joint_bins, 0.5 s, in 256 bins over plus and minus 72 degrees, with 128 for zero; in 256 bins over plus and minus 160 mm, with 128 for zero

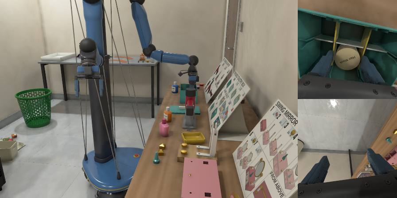R joints 52 -6 123 0 -92 -3, 326 -527 1011, 27 -34 -90, 76 65 -2, 94. L joints 16 7 78 0 -85 10, 461 321 823, 0 0 -100, -44 90 0, 68. Torso joints 801. Base. Camera 1126 -1280 1336, -51 80 -31, 84 54 -1

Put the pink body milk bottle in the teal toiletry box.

128 128 128 128 128 128 255 128 126 149 128 109 129 136 128 128 128 128
